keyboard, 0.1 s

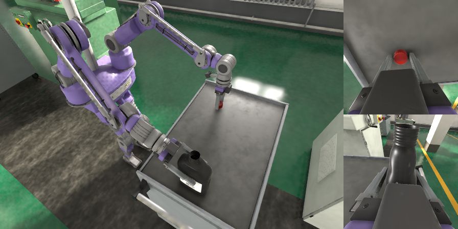R 45 599 265, 78 34 -52, -55 1 -83, 73. L 201 700 682, 0 100 0, -56 0 -83, 50. Camera 1542, -5 75 66, 100 7 0

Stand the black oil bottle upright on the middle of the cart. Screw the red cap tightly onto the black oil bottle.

R> x5
